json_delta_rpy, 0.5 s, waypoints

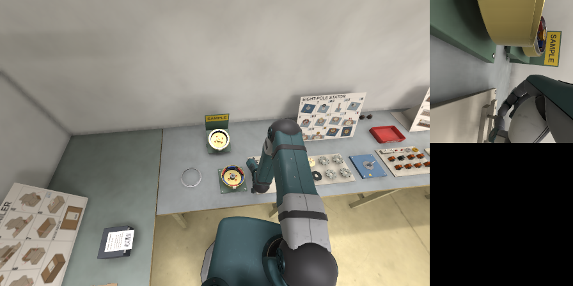R 556 64 832, 64 -41 -65, 60 80 9, 0, tips 18 35 106, 19 54 108, 6 44 71. Base. Head 14 55. Camera 10 191 1758, 56 14 -82, 24 -97 0

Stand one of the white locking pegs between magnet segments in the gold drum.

{"arm": {"position": {"x": -0.5, "y": 0.0, "z": -3.9}, "thumb": {"thumb_x": -0.1, "thumb_y": 0.1, "thumb_z": 0.5}, "index": {"index_x": 0.2, "index_y": -0.3, "index_z": -0.9}, "middle": {"middle_x": -0.2, "middle_y": -0.1, "middle_z": 0.7}}}
